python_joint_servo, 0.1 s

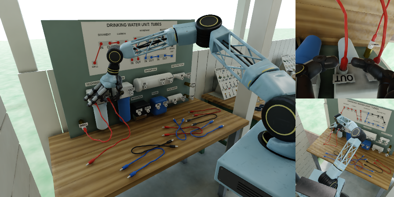R joints 24 61 71 87 -66 61 -29, 841 235 246, 23 13 -96, 6 99 15, 26, tips 0 -26 158, 30 125 157, 0 24 160, -30 125 157. Torso joints 535. Base. Camera 8 627 636, 71 -58 -39, -64 -76 -3
arm.servo_j([0.421, 1.056, 1.241, 1.519, -1.148, 1.068, -0.511])
arm.gripper.move(0.026)
arm.move_thumb(0.000, -0.026, 0.158)
arm.move_index(0.030, 0.125, 0.157)
arm.move_middle(0.000, 0.024, 0.160)
arm.move_ring(-0.030, 0.125, 0.157)
torso.move(0.535)
base.move(0.000, 0.000, 0.000)

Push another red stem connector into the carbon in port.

arm.servo_j([0.434, 1.034, 1.251, 1.551, -1.140, 1.064, -0.495])
